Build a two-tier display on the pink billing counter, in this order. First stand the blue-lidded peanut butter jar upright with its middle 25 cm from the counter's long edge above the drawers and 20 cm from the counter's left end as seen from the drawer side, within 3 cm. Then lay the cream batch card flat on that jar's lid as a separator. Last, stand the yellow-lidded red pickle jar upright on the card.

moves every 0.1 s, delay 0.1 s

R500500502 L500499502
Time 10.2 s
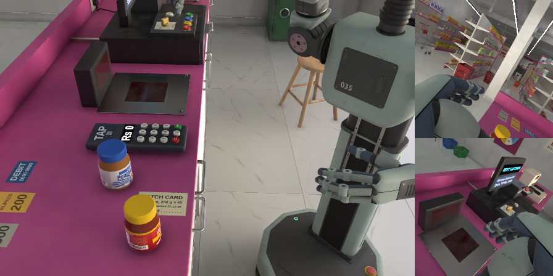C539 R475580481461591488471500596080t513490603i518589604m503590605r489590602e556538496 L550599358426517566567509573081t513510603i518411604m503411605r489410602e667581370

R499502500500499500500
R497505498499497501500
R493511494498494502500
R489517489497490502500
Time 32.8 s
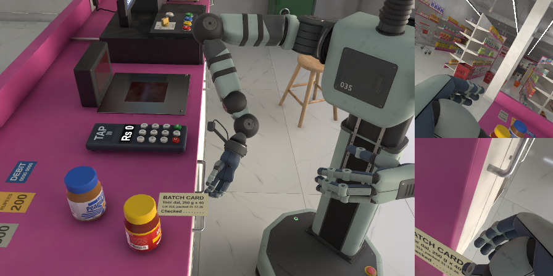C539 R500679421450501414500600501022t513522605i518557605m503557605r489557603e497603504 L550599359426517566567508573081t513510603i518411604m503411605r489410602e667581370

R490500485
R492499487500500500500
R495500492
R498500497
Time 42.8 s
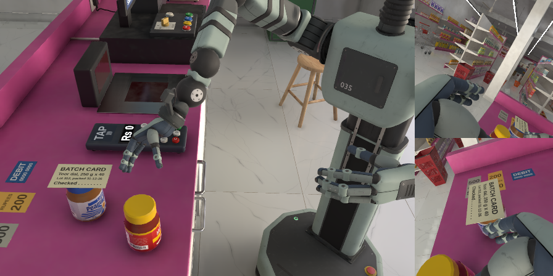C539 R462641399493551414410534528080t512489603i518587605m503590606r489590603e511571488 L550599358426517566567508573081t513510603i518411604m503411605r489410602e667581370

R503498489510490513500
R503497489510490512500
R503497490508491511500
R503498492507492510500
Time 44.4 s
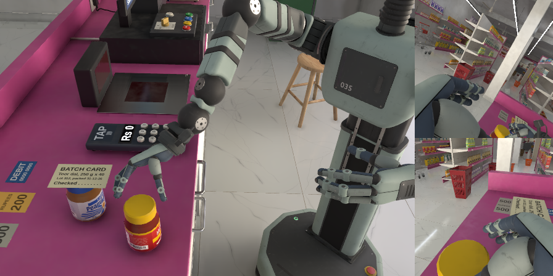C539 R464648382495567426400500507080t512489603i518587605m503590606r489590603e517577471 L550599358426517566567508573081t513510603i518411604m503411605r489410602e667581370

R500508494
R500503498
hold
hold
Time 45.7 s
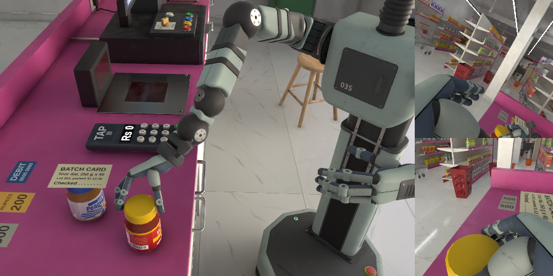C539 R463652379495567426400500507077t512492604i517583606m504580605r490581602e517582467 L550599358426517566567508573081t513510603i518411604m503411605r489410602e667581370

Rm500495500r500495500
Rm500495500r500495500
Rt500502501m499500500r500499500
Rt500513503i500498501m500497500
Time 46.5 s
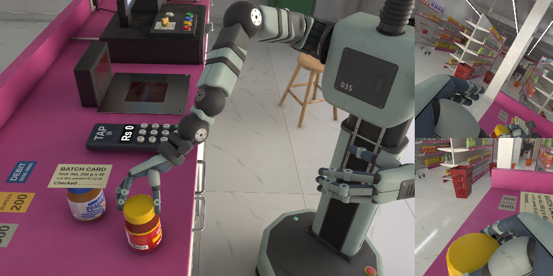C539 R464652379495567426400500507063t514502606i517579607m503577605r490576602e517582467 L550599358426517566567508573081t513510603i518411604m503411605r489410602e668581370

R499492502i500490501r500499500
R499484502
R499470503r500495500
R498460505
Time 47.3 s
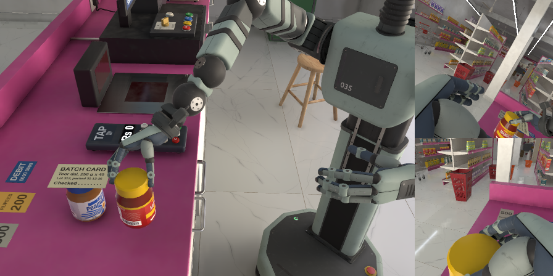C539 R461630381495567426400500507062t512501606i517577607m503576605r490575602e520571472 L550599358426517566567508573081t513510603i518411604m503411605r489410602e668581370

R481464513
R473475519
R465486524
R459495527
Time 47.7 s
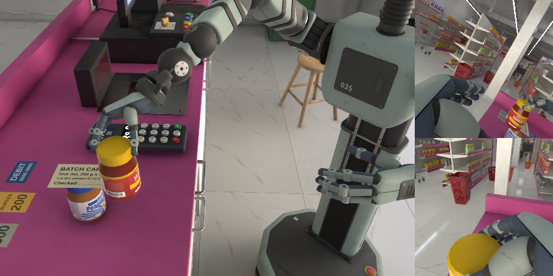C539 R453615385495567426400500507062t512501606i518577607m503576605r490575602e520567477 L550599358426517566567508573081t513510603i518411604m503411605r489410602e668581370

R459500527
R461501526
R469503521
R477506516
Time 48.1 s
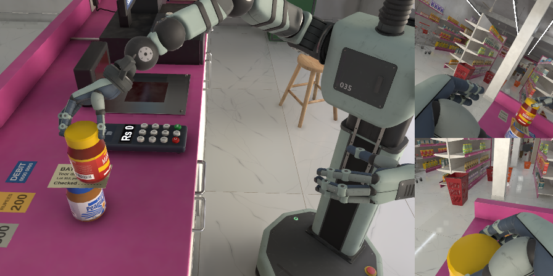C539 R434614395495567426400500507062t512501606i518577607m503577605r490575602e513574480 L550599358426517566567508573081t513510603i518411604m503411605r489410602e668581370

R487508511t501522500i499492501r500498500
R493509507
R497507504
R499504503
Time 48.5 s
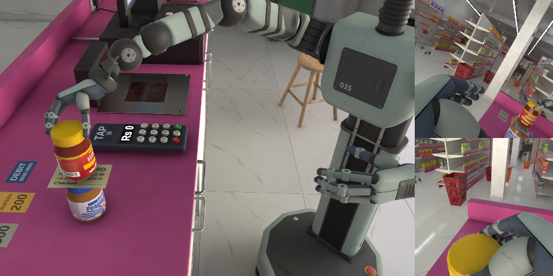C539 R426618400495567426400500507063t512501606i517577607m503576605r489575602e509580480 L550599358426517566567508573081t513510603i518411604m503411605r489410602e668581370

hold
hold
hold
hold
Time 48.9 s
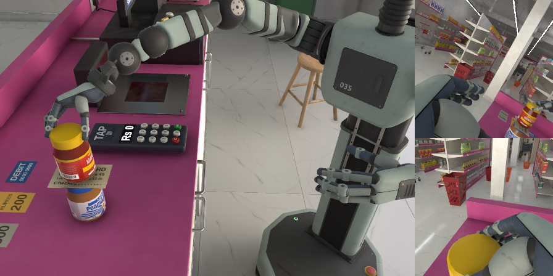C539 R426620400495567426400500507063t512501606i517577607m503576606r489575602e509581480 L550599358426517566567508573081t513510603i518411604m503411605r489410602e668581370

hold
R503498503
R504498503
hold
hold
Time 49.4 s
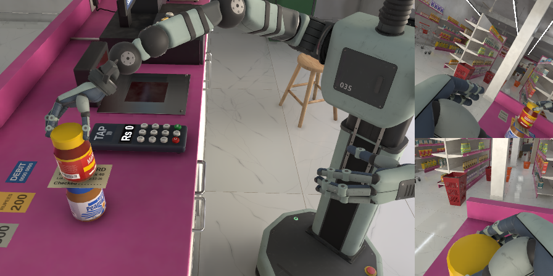C539 R426620400495567426400500507063t512501606i517577607m503576606r489575602e509580481 L550599358426517566567508573081t513510603i518411604m503411605r489410602e668581370

Rt502522501r500499501
R501499501t501516501i499494501m500489499
R502502500500500501500t500505501i500498501m500496500r500499500
R503503500t499500500i501500500m500501500r500500499
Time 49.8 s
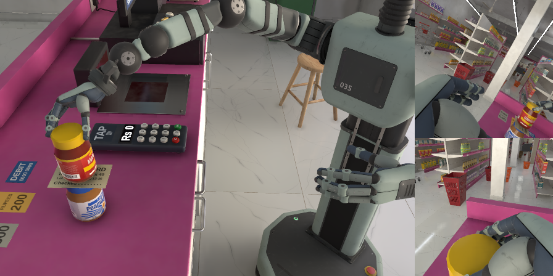C539 R426620400495567426400500507064t512501606i517578607m503576606r489575603e509580481 L550599358426517566567508573081t513510603i518411604m503411605r489410602e668581370

R502502501500500501500i501500500r500501499
Rt501500500i500501500m500502500r500502500
Ri499502500r500503500
R501499502t501498500i499503499m500504500r500504500
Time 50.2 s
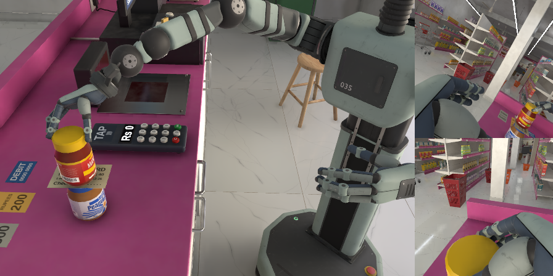C539 R426621400494567426400498507066t511499606i518578607m503577606r489576602e509581481 L550599359426517566567508573081t513510603i518411604m503411605r489410602e668581370

R502496506t501495499i500505499m500508500r500507500
R502491512t501493498i501508498m500510500r500510500
R503484520t501492498i501509498m500509500
R504478526t501495498i500507498r500506500
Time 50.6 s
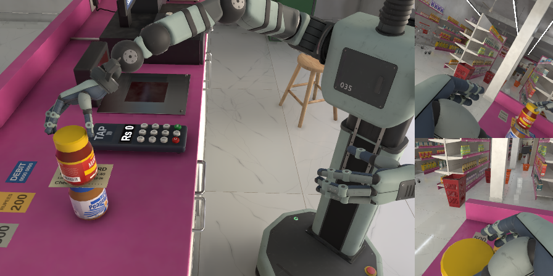C539 R427618403494567426400498507079t512493604i517583606m503586606r489585602e509578483 L550599358426517566567508573081t513510603i518411604m503411605r489410602e667581370

R504473531t500498499r500504500
R505472532i500502499
R504477526
R503485517
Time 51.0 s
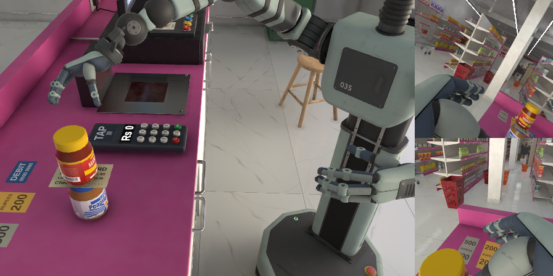C539 R428607415494567426400498507080t512489603i517587605m503590606r489590602e510568494 L550599359426517566567508573081t513510603i518411604m503411605r489410602e668581370

R502493508
R501498503
hold
hold
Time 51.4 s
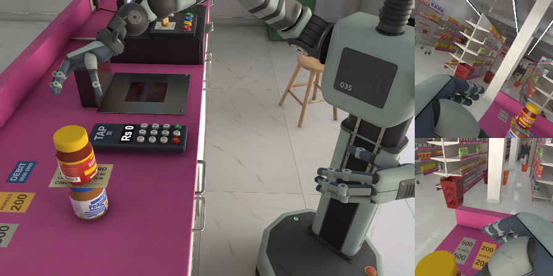C539 R428605418494567426400498507080t512489603i517585605m503590606r489590602e511566498 L550599358426517566567508573081t513510603i518411604m503411605r489410602e667581370

hold
hold
hold
hold
hold
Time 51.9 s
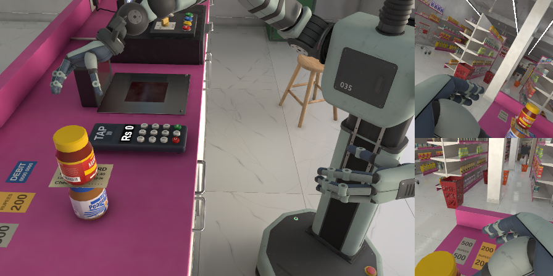C539 R428604418494567426400498507080t512489603i517585605m503590606r489590602e511566498 L550599359426517566567508573081t513510603i518411604m503411605r489410602e667581370

hold
hold
hold
hold
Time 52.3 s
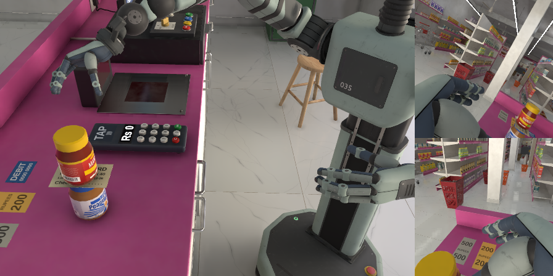C539 R428604418494567426400498507080t512489603i517585605m503590606r489590602e511566498 L550599358426517566567508573081t513510603i518411604m503411605r489410602e667581370

hold
hold
hold
hold
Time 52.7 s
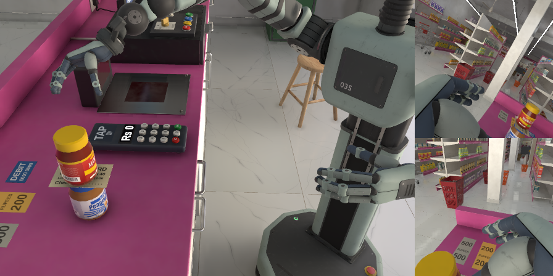C539 R428604418494567426400498507080t512489603i517585605m503590606r489590602e511566498 L550599359426517566567508573081t513510603i518411604m503411605r489410602e667581370

done
